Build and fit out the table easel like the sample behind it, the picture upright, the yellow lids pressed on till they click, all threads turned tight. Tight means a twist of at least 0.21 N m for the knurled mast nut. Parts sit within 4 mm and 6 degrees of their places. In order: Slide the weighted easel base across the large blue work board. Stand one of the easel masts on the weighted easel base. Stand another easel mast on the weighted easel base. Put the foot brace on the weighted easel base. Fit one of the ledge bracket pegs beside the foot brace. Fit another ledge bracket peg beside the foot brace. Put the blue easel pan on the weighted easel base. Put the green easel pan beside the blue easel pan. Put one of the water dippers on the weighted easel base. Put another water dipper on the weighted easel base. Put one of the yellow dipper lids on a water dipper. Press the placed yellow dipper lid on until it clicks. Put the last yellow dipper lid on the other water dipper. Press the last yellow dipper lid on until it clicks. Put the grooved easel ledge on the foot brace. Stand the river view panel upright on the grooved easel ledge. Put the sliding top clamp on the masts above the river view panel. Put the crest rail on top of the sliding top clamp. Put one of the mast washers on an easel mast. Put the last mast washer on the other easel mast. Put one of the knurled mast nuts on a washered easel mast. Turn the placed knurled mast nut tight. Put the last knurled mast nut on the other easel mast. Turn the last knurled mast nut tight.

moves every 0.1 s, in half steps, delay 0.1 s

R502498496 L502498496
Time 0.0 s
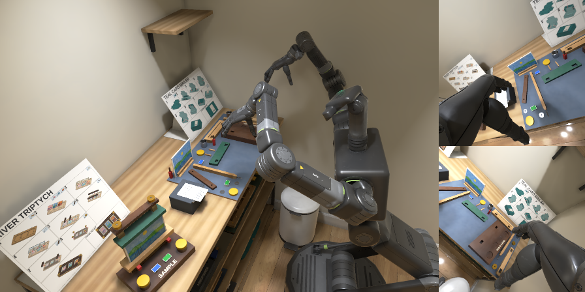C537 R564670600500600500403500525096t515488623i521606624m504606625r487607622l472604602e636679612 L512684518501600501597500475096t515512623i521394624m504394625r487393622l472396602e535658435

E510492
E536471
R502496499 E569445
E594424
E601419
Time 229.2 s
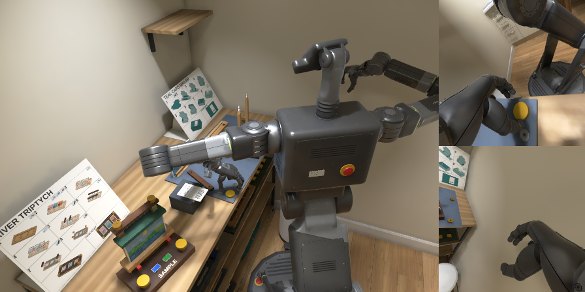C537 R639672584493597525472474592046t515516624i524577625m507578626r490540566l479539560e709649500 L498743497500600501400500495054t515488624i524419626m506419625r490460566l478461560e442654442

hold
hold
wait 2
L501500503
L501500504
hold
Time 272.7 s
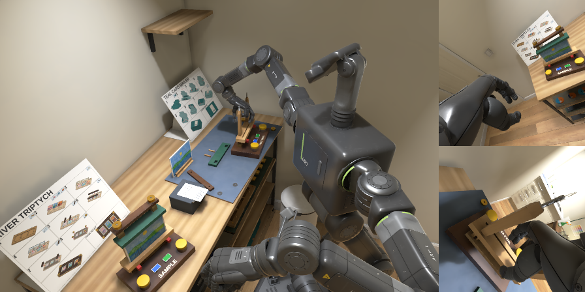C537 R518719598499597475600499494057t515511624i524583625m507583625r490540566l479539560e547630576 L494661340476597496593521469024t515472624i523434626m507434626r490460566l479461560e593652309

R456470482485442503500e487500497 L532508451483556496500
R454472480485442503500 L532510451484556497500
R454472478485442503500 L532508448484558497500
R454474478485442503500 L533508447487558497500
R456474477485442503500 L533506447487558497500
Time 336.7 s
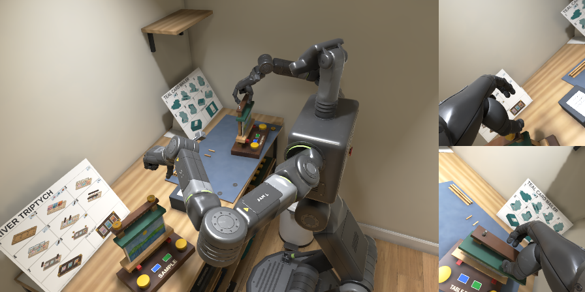C537 R521690597500600500405500532035t515522624i524572625m507572625r490542560l478540556e619663592 L441672452480596517575527439055t515488624i523418625m507418625r490460566l478461560e494638354

R500450500l500500502
R498462499r500500502
Rr500500502
hold
hold
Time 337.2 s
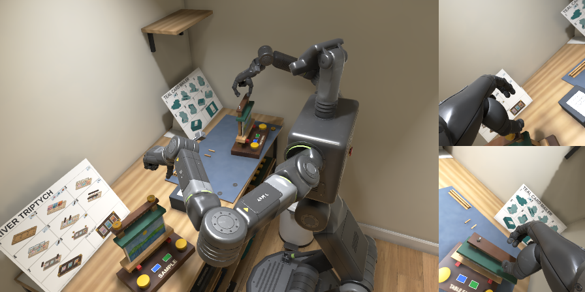C537 R521681597500600500405500532036t515522624i523572625m507572625r490540565l478540559e616663593 L441672452480596517575527439055t515488624i524418625m507418625r490460566l478461560e494638354

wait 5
Rt500495501i499506501m499495498
Rt500485502i497517502m498480485
Rt500474501i494526500m499475469
Rt501474499i495524498m501479457
Rt501481497i495516497m501490470
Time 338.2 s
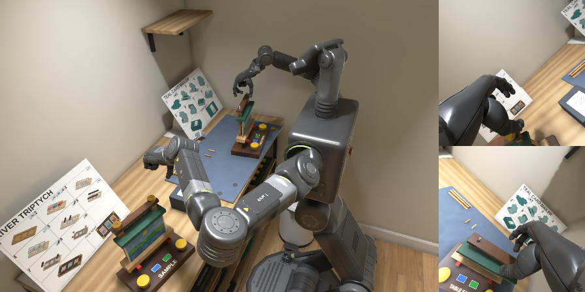C537 R521681597500600500405500532049t514507626i520590627m505553608r490540566l478540559e616663593 L441672452480596517575527439055t515488624i523418625m507418625r490460566l478461560e494638354

Rm501497485
Rm500499494
Rm500501496
R498500495502498501500t500503501i500497501
R492508471502496501500t500509501i500491501
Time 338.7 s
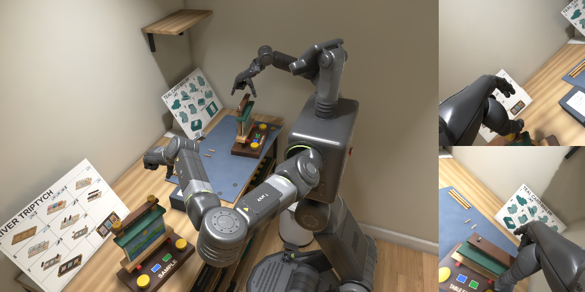C537 R521681597500600500405500532071t515488623i516604624m506543576r490540566l478540559e616663593 L441672452480596517575527439055t515488624i524418625m507418625r490460566l478461560e494638354

R485518445501494498500t500511501i500488501
R476526416499492497500t500512500i500488497
R471534398501490498500t500510496i500489490
R469542385500488500500t500511490i500488483
R472550383500486500500t500512483i500489486
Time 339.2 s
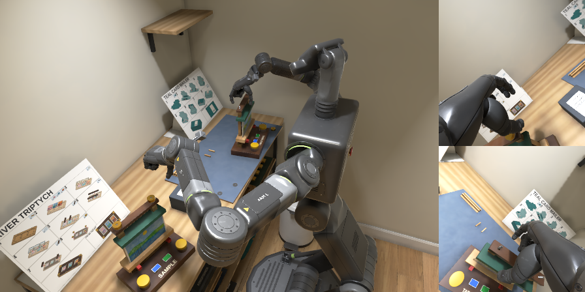C537 R516686582501600501404501527046t516504624i516586622m506544575r490540566l478540559e610667593 L441672452480596517575527439055t515488624i524418625m507418625r490460566l478461560e494638354

R475556386500486500500t500509486i501490492
R476562389501486498500t501510492i501497498
R478568394498486499500t501508497i501496499
R480574398498488499500t500504499i500497500
R485580402500488500500t500502499e453556474
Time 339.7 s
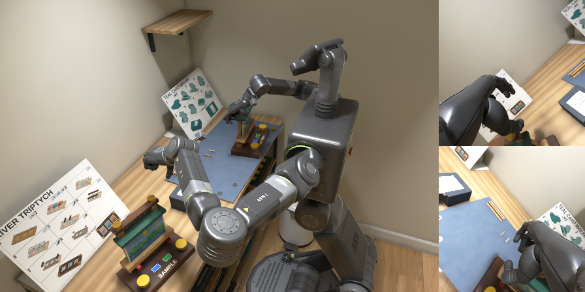C537 R510701554501600501401501515023t517520607i517574608m506544575r490540566l478540559e595680591 L441672452480596517575527439055t515488624i524418625m507418625r490460566l478461560e494638354

R486584405499488502500t500501500
R488590409499488502500t500499500i500498500
R490592414499488502500t500504499i501493498m500500498r500501499l501500499
R491594417499488502500t500501499i500498499m500500499r500501500l501500500
R493592422499488502500t501501500i500502500r500500501
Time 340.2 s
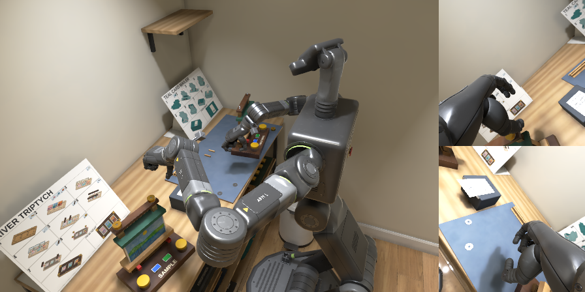C537 R506723530501600501400501505019t516523606i517569607m506544574r490540565l478540559e584695582 L440672452480596517575527439055t515488624i524418625m507418625r490460566l478461560e494638354

R493584434499490502500t500499501m500500501
R496574446499492502500
R497562467
R500550482
R501528494500498500500
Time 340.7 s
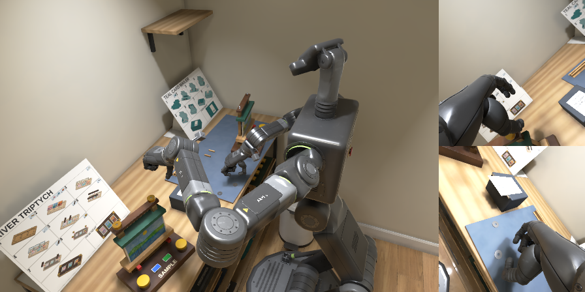C537 R504743515500600500400500497019t517523606i517570607m506544574r490540566l479540559e582708572 L440672451480596517575527439055t515488624i524418625m507418625r490460566l478461560e494638354

hold
hold
R501498503
Re497494505
hold
hold
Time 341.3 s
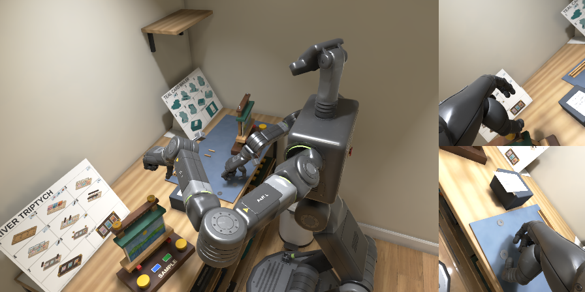C537 R504747514500600500400500496019t517523606i517570607m506544574r490540566l479540559e583709571 L440672451480596517575527439055t515488624i524418625m507418625r490460566l478461560e494638354

R503512504
R503524504
R503532504
R501530503
R501526503
